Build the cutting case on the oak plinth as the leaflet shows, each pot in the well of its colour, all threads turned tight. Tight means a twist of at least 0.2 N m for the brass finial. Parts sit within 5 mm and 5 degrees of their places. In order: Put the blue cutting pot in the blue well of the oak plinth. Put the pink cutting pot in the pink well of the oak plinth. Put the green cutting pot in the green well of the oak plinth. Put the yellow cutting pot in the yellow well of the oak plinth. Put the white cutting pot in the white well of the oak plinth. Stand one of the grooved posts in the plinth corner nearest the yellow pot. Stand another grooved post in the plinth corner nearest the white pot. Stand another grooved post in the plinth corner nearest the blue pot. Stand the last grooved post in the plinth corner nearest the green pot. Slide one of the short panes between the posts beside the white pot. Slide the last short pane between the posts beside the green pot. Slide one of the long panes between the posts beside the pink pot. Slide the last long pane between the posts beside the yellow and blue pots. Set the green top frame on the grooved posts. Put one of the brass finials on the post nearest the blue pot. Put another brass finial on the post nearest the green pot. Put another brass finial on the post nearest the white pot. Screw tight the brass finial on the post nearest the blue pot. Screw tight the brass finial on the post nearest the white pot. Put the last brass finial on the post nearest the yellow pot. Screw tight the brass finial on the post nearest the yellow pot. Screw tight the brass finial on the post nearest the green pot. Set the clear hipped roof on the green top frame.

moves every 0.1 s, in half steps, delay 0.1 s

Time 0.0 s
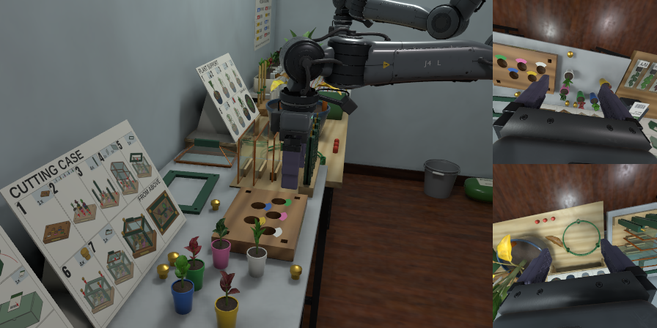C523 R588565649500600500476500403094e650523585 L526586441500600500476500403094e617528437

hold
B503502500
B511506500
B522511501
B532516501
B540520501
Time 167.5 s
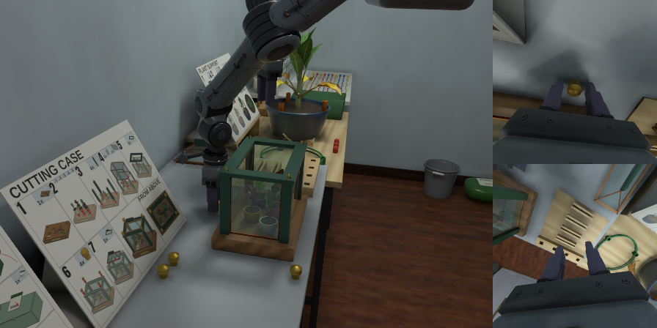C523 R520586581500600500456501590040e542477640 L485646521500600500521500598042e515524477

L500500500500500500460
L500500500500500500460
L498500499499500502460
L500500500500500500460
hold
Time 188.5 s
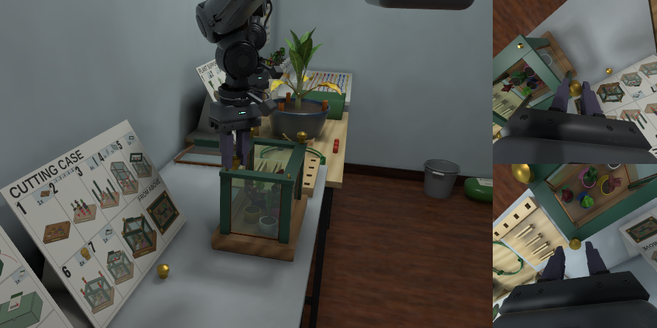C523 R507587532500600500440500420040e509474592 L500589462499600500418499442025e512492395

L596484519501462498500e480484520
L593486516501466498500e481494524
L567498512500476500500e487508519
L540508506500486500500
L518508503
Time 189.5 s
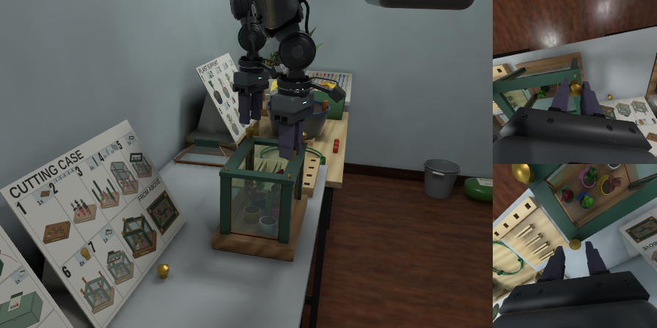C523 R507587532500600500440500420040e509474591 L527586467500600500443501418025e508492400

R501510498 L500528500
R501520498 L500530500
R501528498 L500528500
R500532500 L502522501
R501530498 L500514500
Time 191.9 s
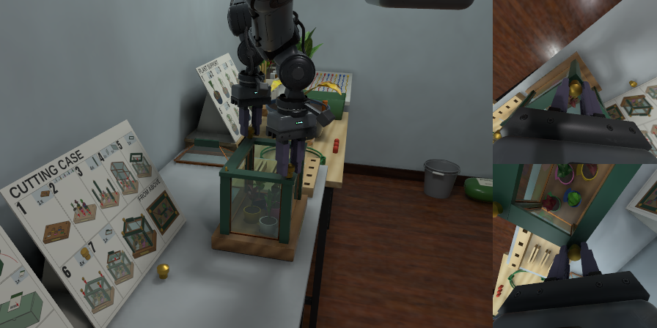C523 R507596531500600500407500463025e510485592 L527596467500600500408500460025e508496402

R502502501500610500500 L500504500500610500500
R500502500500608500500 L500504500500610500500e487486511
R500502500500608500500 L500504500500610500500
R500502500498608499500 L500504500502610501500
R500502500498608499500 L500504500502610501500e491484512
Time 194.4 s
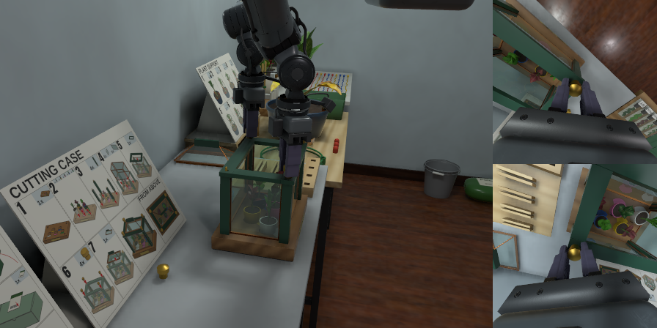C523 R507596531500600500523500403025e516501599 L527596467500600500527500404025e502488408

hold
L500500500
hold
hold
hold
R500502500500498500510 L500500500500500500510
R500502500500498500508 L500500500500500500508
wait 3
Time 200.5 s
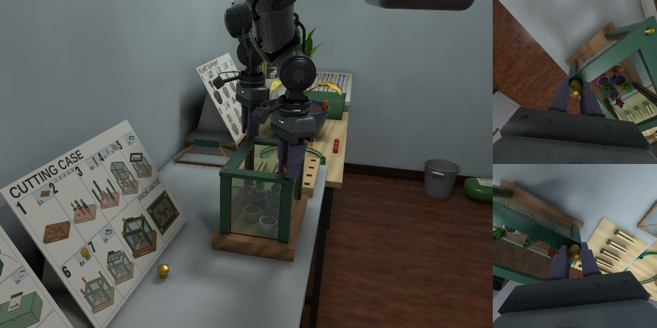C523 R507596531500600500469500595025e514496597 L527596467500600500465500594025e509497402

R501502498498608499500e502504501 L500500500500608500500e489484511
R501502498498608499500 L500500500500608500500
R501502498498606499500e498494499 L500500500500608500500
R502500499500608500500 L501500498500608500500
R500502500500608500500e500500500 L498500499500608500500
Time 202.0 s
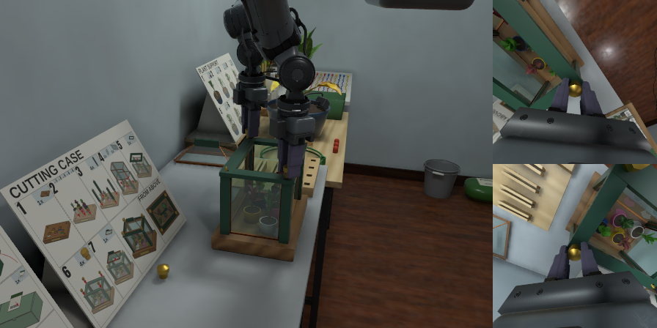C523 R507596531500600500534500406025e515499598 L527596467500600500538500407025e502487409

R500500500500504500500 L500500500500504500500
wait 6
R500500500500500500510 L500500500500500500510
R500500500500500500508 L500500500500500500508
hold
hold
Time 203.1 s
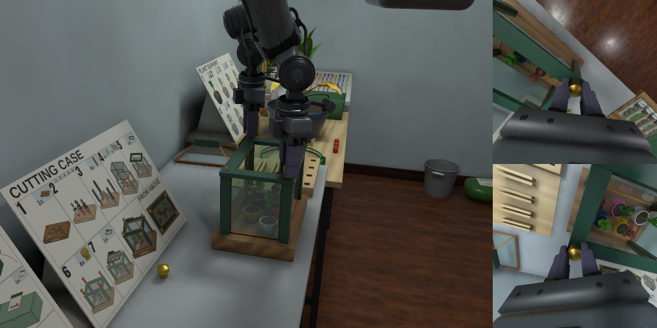C523 R507596531500600500523500403027e516500598 L527596467500600500526500404025e502487409

hold
hold
R500500500500484500500 L500500500500484500500
R500500500500440500500e491480494 L500500500500440500500
R500500500500406500500 L500500500500406500500
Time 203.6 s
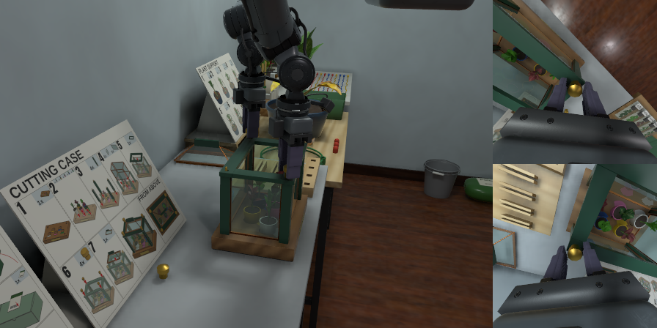C523 R507596531500600500534500406033e516500598 L527596467500600500537500407033e502487409

R498500499500394500500 L500500500500394500500
R500500500500392500500e487472486 L500500500500392500500
R500500500500392500500 L500500500500392500500
R500500500500392500500 L500500500500392500500
R500500500500392500500e488468484 L502500501500392500500e508510494
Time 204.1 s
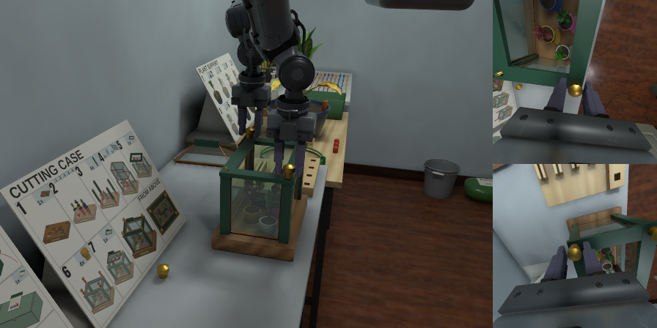C523 R507596531500600500598500480033e512492596 L527596467501600500599500484033e505492405

R500500500500392500500 L500500500499392502500
R498498499500394500500 L498500499499394502500
R502500501500394500500e491470481 L500500500500392500500
R500500500500392500500 L500500500500392500500
R500500500500392500500 L500500500500392500500
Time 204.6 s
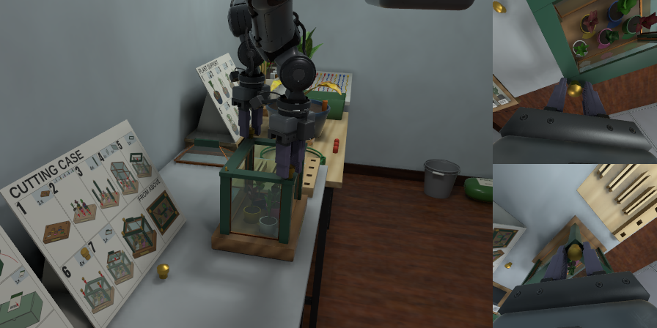C523 R507596531500600500567500574033e509484591 L527596467500600500564500577033e508495402

R500500500500392500500e496488491 L500502500500392500500e505508497
R500500500500392500500e500500500 L500500500500392500500
R499500502500394500500e500500500 L499500502500394500500
R500500500500392500500e501502504 L502500501498392499500
R500500500500392500500e501504498 L500500500498392499500
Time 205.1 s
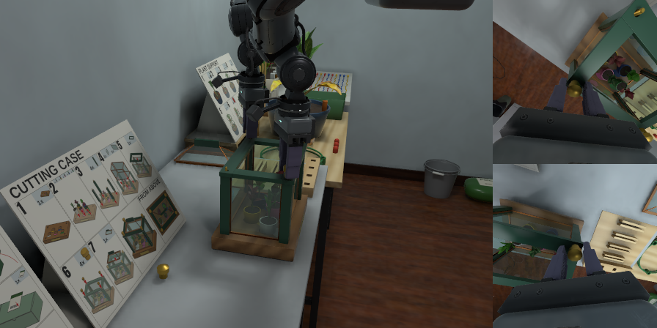C523 R507596531500600500470500595033e508480589 L527596467500600500466500594033e510498401

R499500502500392500500e501502504 L500500500500392500500
R500500500500392500500 L500500500500392500500
R502500501500392500500e499498496 L500500500500392500500
R500498500500392500500e501506502 L498500499500392500500
R500500500500392500500e501502504 L500500500500392500500
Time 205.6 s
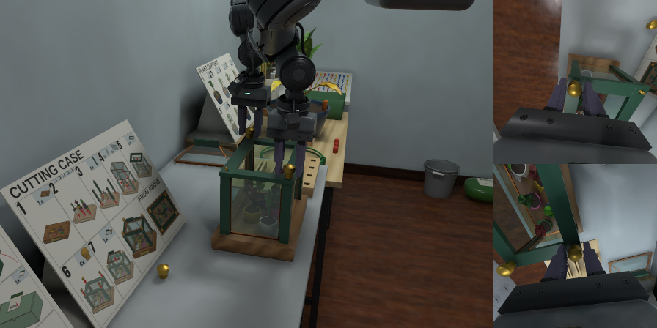C523 R507596531500600500402500522033e508480588 L527596467500600500402500518033e512502400

R500500500500392500500e501506502 L502500501500392500500
R500500500500392500500 L500500500500392500500
R500500500500392500500 L500500500500392500500
R498500499500410500500 L498500499500410500500
R500500500500452500500 L500500500500452500500
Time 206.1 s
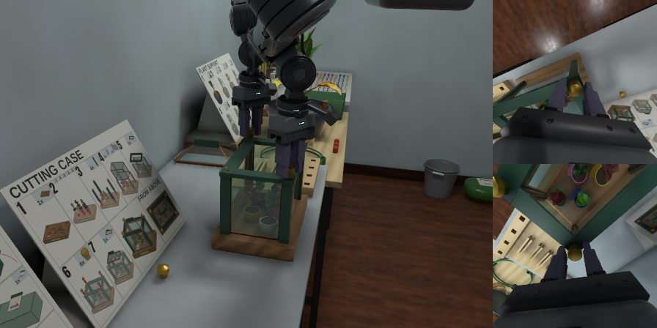C523 R507596531500600500430500428033e508478587 L527596467500600500433500426033e515505398

hold
R500500500
R498500499500500500467 L502500501500502500467
hold
hold
hold
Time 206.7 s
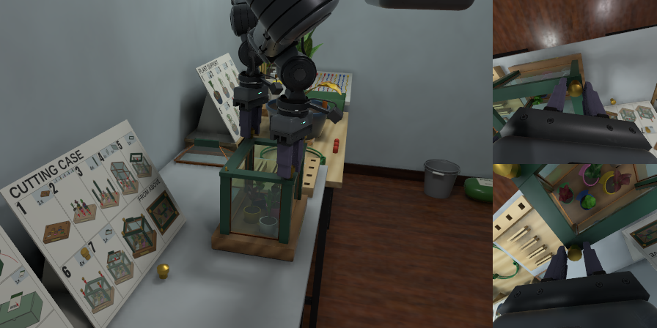C523 R507596531500600500440500420027e508476586 L527596467500600500443500418033e516506398

hold
hold
R500500500500518500500 L500500500500516500500
R500500500500560500500 L500502500500560500500e490488506
R500500500500594500500 L500502500500594500500
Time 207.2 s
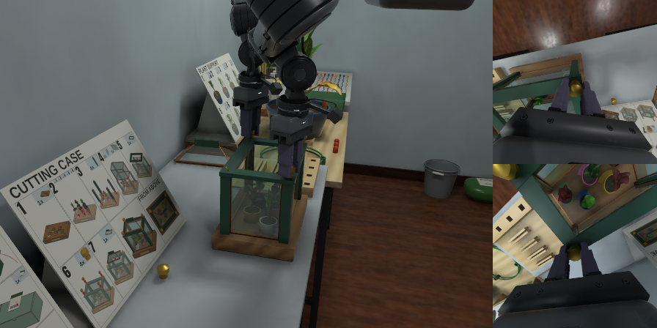C523 R507596531500600500436500423025e508477586 L527596467500600500439500421025e516506398

R500500500500606500500 L498500499500606500500
R500500500498608499500 L500500500500608500500
R500500500498608499500 L500500500500608500500
R500500500500608500500 L500500500500608500500e490488508
R501500498500608500500 L500502500500608500500
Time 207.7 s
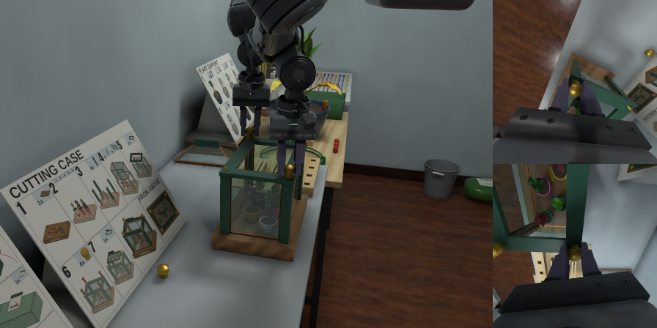C523 R507596531500600500401500511025e510486593 L527596467500600500400500507025e513503399

R500500500500608500500 L500502500500608500500
R500500500498608499500 L500500500500608500500e490490506
R500500500498608499500 L500500500502608501500
R501500498500608500500e510524509 L500500500502608501500e490486506
R501500498500608500500 L499500502502608501500
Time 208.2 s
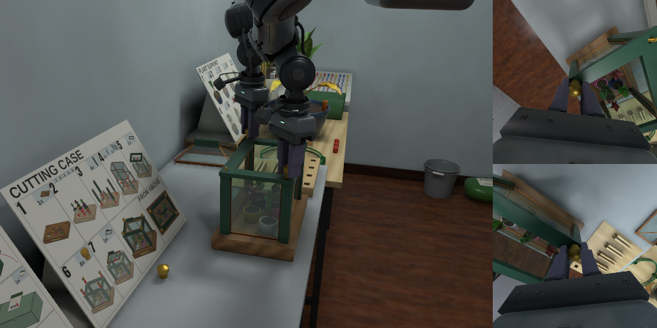C523 R507596531500600500459500591025e513495597 L527596467500600500456500590025e511500401

R500500500498608499500 L499502502500608500500
R500500500498608501500e508512508 L499502502502608501500
R500500500500608500500e501500502 L500500500502608501500
R501500498500608500500e498496499 L500500500502606501500
R501500498499608502500e499498502 L499500502500608500500
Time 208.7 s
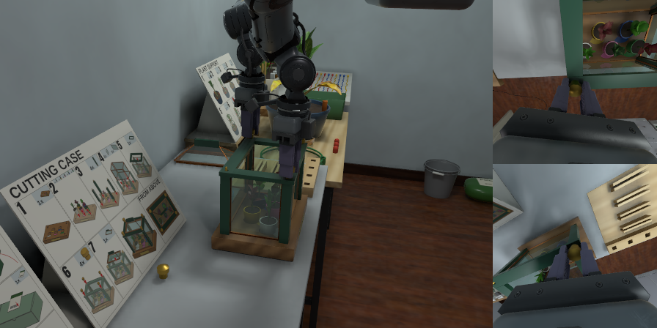C523 R507596531500600501558500581025e515499598 L527596467500600500555500583025e508496403

R500500500498606499500e502504501 L499500502500608500500
R500500500498606499500e499498502 L500502500501608498500
R500500500499608502500 L500502500502608499500
R500500500499608502500e500500500 L500500500502608499500e494482509
R500500500500608500500e499496502 L500500500500608500500
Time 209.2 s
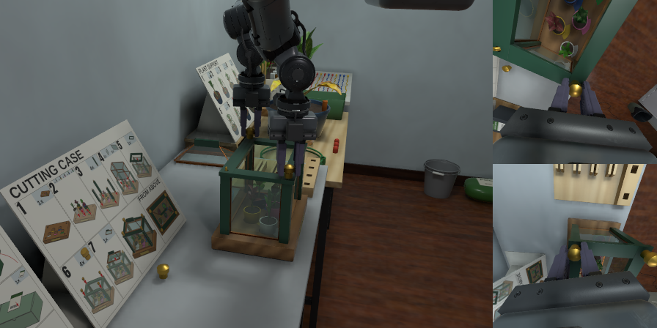C523 R507596531500600501600500492025e515500598 L527596467500600500600500495025e505493405

R498500499498608499500e498494499 L500500500500608500500
R500500500499608502500e501500504 L500500500500608500500
R500500500500608500500 L500502500500608500500
R500500500500592500500 L500500500500590500500
R500500500500548500500 L500500500500548500500
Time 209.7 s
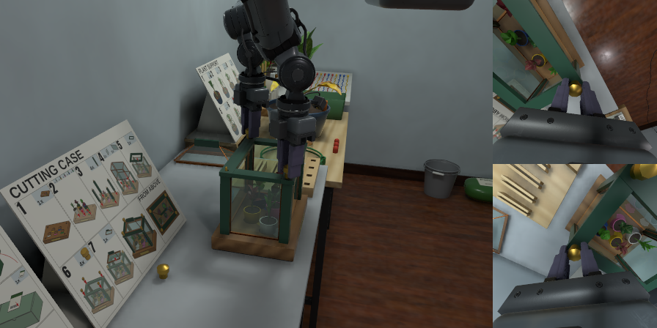C523 R507596531500600500543500410025e516501598 L527596467500600500546500411025e502488408

hold
R500500500500502500500
hold
hold
R500500500500500500510 L500500500500500500510
R500500500500500500508 L500500500500500500508
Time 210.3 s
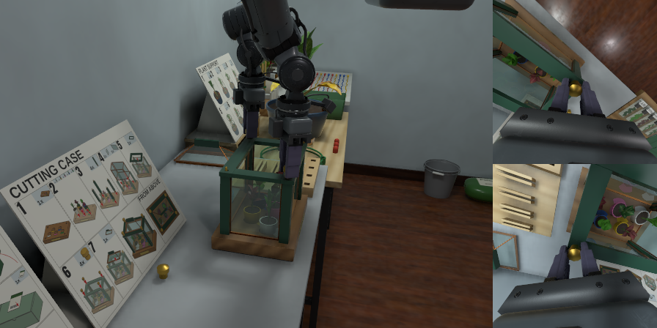C523 R507596531500600500523500403025e517502599 L527596467500600500526500403025e502487409

hold
hold
hold
hold
R500500500500482500500e496490499 L500500500500482500500
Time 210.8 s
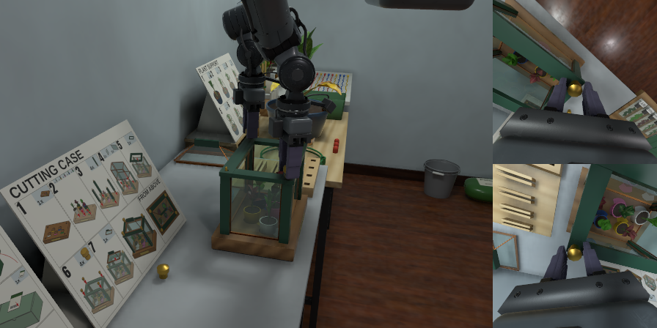C523 R507596531500600500523500403033e517502599 L527596467500600500526500403033e502487409

R500500500500440500500 L500500500500440500500
R500500500500406500500 L500502500500406500500
R500500500500394500500e487472493 L500502500500394500500
R500500500500392500500 L500500500500392500500
R500498500500392500500 L500498500500392500500e506508491
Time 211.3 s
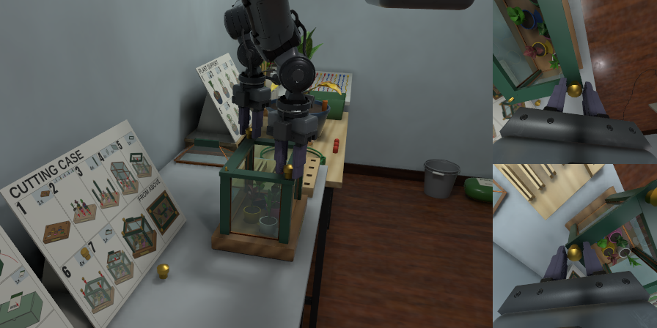C523 R507597531499600500581500442033e515498598 L527597467500600500583500445033e504490406

R500500500500392500500 L500500500500392500500
R500500500500392500500e487468486 L500500500498392499500
R500500500500392500500 L500500500498392499500
R500500500500392500500 L500500500500394500500
R500500500500392500500e489468480 L500500500499392502500
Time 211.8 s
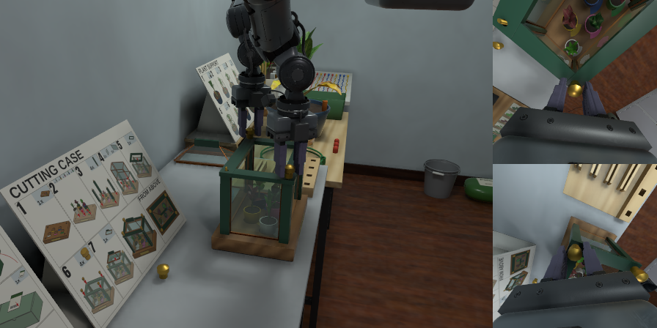C523 R507597531500600500591500541033e511489595 L527596467501600500590500544033e506494404

R500500500500392500500 L500500500499392502500
R499498502500394500500 L499500502500392500500e507510496
R502500501500394500500 L500500500500392500500
R498500499500392500500e496486491 L498500499500392500500
R501500498500392500500e498492493 L500502500500394500500
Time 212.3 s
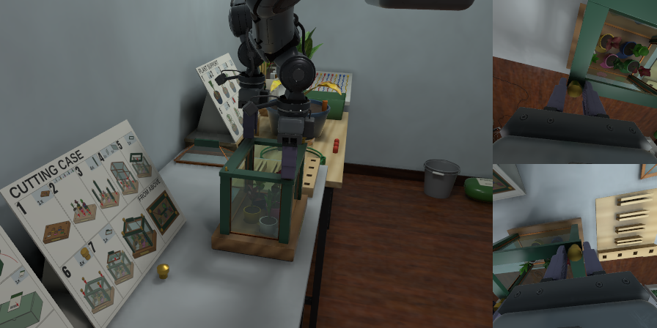C523 R507597531500600500511500599033e509481589 L527596467500600500507500600033e509498401

R500500500500392500500e499498496 L500500500500392500500
R500500500500392500500e501506502 L502500501500392500500
R500500500500392500500e501502504 L500500500498392499500
R499500502500392500500e501502504 L500500500498392499500
R500500500500392500500 L500500500500392500500
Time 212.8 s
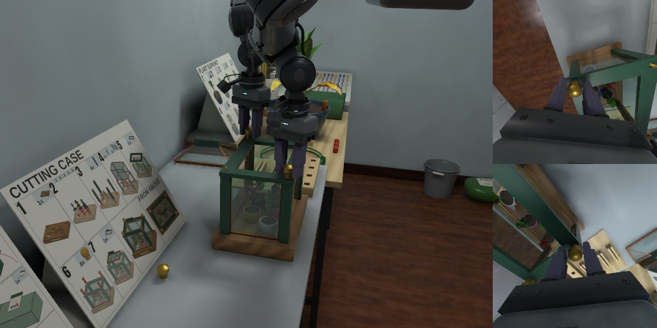C523 R507597531500600500419500559033e508481589 L527597467500600500417500557033e512501400

R500500500500394500500e499496502 L502500501500392500500
R501498498500392500500e501502504 L501500498500392500500
R500500500500392500500e501502504 L499500502500394500500
R500500500500392500500e501502504 L500500500500394500500
R499500502500392500500e500500500 L499500502500392500500
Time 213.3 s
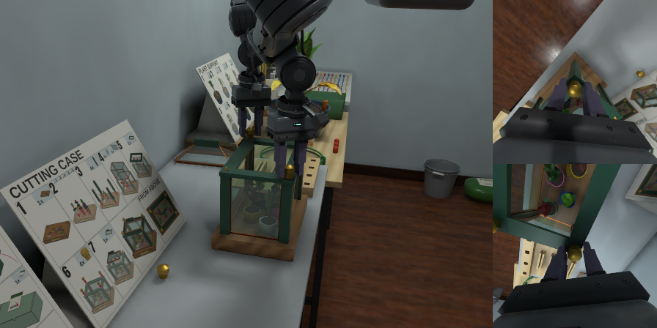C523 R507596531500600500408500461033e508480589 L527597467500600500409500458033e514504398

R500500500500410500500 L500500500500408500500
R500500500500452500500 L500500500500452500500
hold
R500500500 L500500500
R500500500500502500467 L500500500500500500467
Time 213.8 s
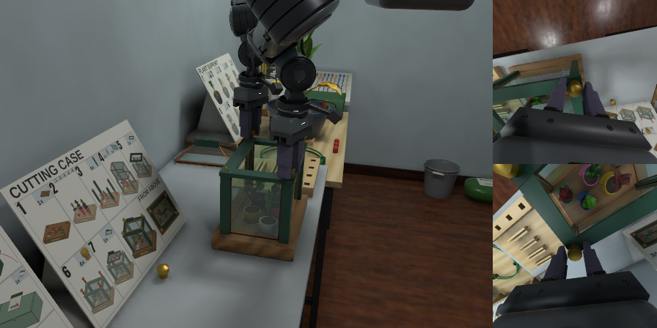C523 R507596531500600500440500420033e508479588 L527597467500600500443500418033e516506398

hold
R500500500500500500500
hold
hold
hold
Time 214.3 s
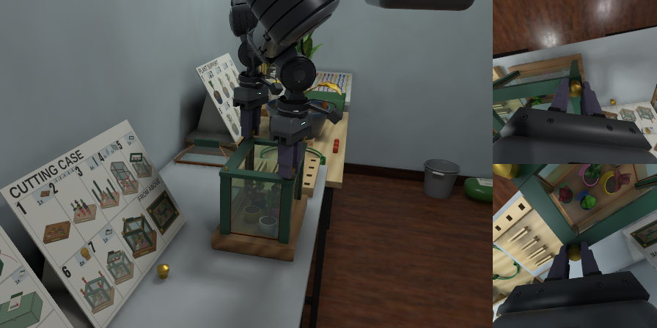C523 R507596531500600500440500420025e508479588 L527597467500600500443500418025e516506398

R500500500500518500500 L500500500500518500500e493492504
R500500500500560500500 L500500500500560500500
R500500500500594500500 L500500500500594500500
R500500500500606500500 L500500500500606500500
R500500500500608500500 L500500500500608500500
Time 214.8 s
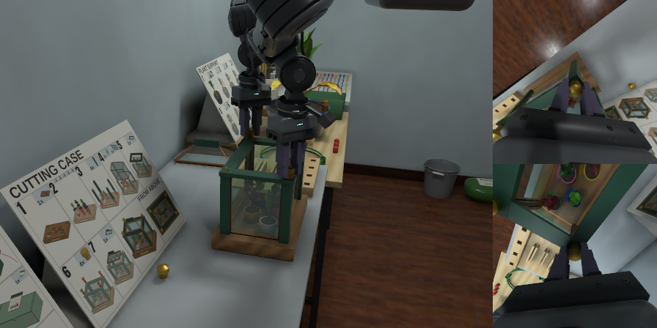C523 R507596531500600500408500460025e509483590 L527597467500600500410500456025e514504398

R500500500500608500500 L500500500500608500500e490486508
R500500500500608500500 L500500500500608500500
R500500500498608499500 L500500500500608500500
R500500500498608499500 L500500500500608500500
R500500500500608500500 L500500500500608500500e488486505
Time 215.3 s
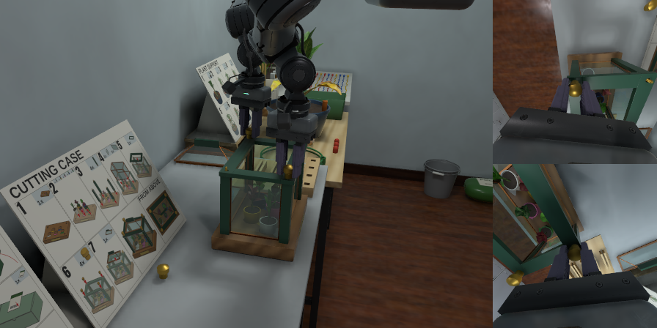C523 R507596531500600500419500559025e512492595 L527597467500600500417500556025e512502400

R501500498500606500500 L500500500502608501500
R500500500500606500500e510524509 L499500502500608500500
R500500500498608499500 L499500502500608500500
R500500500498608499500e503504503 L498500499502608501500e493486504
R501500498500608500500 L500500500502606501500
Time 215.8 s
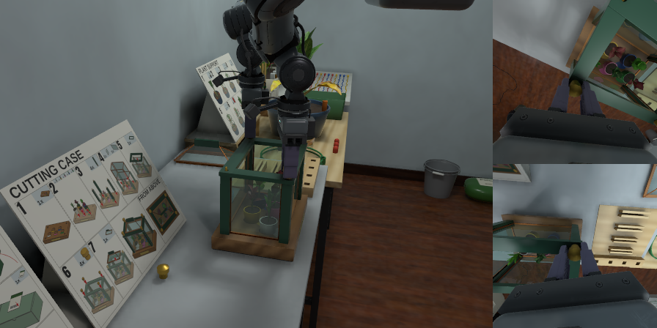C523 R507597531500600500510500600025e515500598 L527597467500600499506501600025e509499402

R501500498500608500500e500500500 L500500500501608498500
R500500500499608502500e499496502 L499500502500608500500
R500500500500608500500e498496499 L500500500500608500500
R500500500500608500500e499498502 L500500500502608499500
R500500500499608502500e503506503 L500500500501608498500
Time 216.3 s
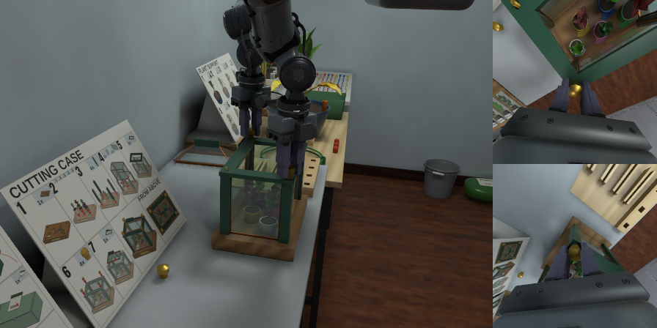C523 R507597531500600500591500542025e515499598 L527597467500600500589500545025e507495404

R500500500499608502500e500498500 L500500500500608500500
R498500499500608500500 L500500500500608500500
R498500499500608500500e500500500 L500500500501608498500
R500500500499608502500e499498502 L500500500501608498500
R500500500499608502500e498496499 L500500500500608500500
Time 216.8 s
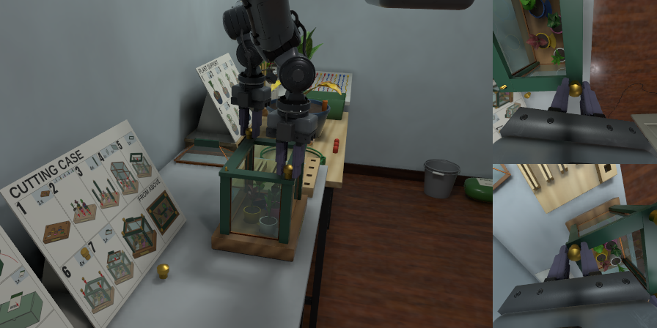C523 R507597531500600500582500443025e515500598 L527597467500600500584500446025e504491406

R500500500500608500500e499498502 L502500501500608500500
R500500500500590500500 L500500500500590500500
R500500500500548500500 L500500500500548500500
hold
hold
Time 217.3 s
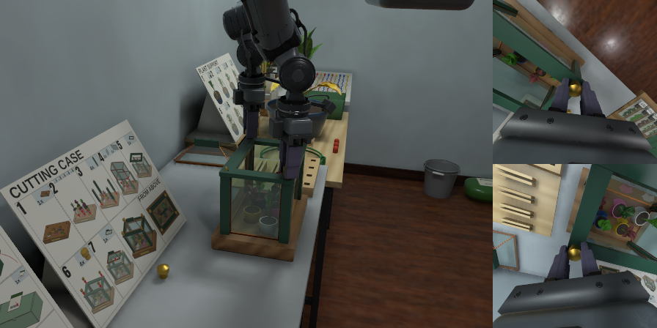C523 R507597531500600500523500403025e516501598 L527597467500600500526500403025e502488408

R500500500500500500510 L500500500500500500510
R500500500500500500508 L500500500500500500508
hold
hold
hold
hold
